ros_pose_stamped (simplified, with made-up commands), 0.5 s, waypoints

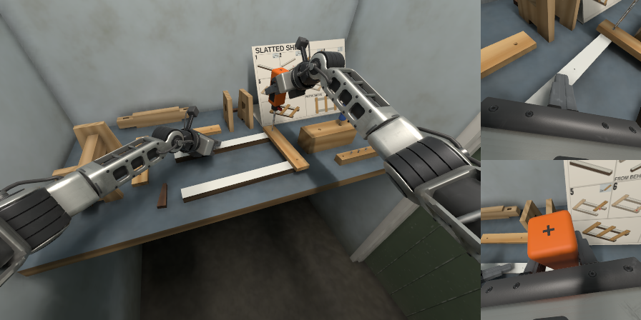R 746 -156 189, 75 35 -56, 43 -90 1, 42. L 673 41 37, 63 -53 -56, -64 -77 0, 0. Base. Camera 120 -5 457, 74 -5 -67, -6 -100 0
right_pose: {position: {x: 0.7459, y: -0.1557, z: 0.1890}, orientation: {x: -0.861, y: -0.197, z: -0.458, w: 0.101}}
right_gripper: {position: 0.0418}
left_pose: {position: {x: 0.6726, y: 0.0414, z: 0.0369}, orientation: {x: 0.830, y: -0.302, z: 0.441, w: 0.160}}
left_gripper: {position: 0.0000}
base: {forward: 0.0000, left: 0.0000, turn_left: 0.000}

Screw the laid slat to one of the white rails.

right_pose: {position: {x: 0.7476, y: -0.1566, z: 0.1722}, orientation: {x: -0.868, y: -0.191, z: -0.448, w: 0.098}}
right_gripper: {position: 0.0014}
left_pose: {position: {x: 0.6731, y: 0.0422, z: 0.0301}, orientation: {x: 0.834, y: -0.302, z: 0.433, w: 0.159}}
left_gripper: {position: 0.0001}
base: {forward: 0.0000, left: -0.0001, turn_left: 0.000}
